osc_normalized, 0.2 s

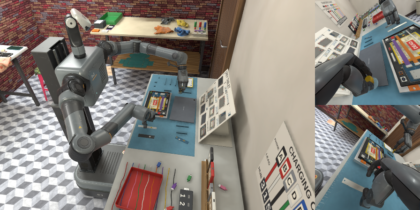R 407 -57 32, 0 4 -100, 19 98 4, 19, tips 17 22 107, 26 70 109, 6 44 75, -13 40 66. L 591 258 81, -3 -3 -100, -32 95 -2, 14, tips 16 -29 123, 25 -59 125, 6 -59 125, -14 -43 56. Base. Camera 603 -931 950, -11 75 -65, 99 14 -1

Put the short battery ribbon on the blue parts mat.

[0.006, 0.077, 0.066, 0.001, -0.001, -0.144, 0.95, 0.000, 0.045, 0.000, -0.004, -0.042, 0.001, 0.000, 0.000, 0.000, 0.000, 0.000, 0.000, 0.000, 0.000, 0.000, 0.000, 0.000, 0.000, 1.00, 0.000, 0.000, 0.000, 0.000, 0.000, 0.000, 0.000, 0.000, 0.000, 0.000, 0.000, 0.000, 0.000, 0.000, 0.000]
